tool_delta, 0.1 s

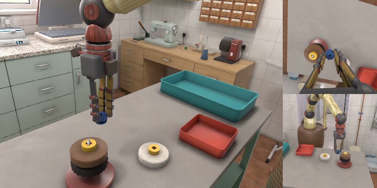R -98 325 536, 1 100 -1, 46 0 89, 31. Camera 501, 3 43 90, 100 -6 0

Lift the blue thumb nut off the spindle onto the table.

R510539532500501510470
